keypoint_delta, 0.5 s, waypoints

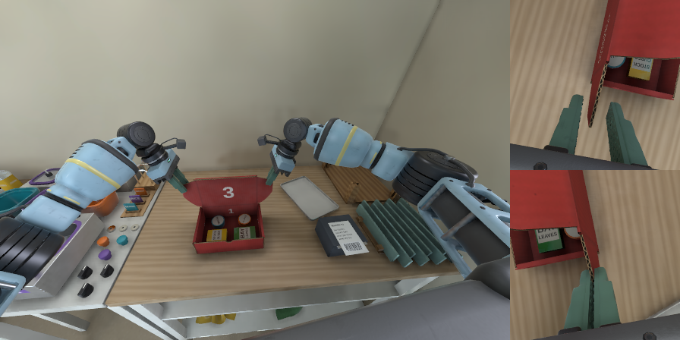R 51 404 461, -37 93 -4, -10 0 100, 2. L -246 402 432, 37 93 4, 8 1 -100, 26. Base. Camera 1450, 0 61 79, 100 0 0

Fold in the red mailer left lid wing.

R500500499499500506500500497 L501501499498501528502501476 B500500500
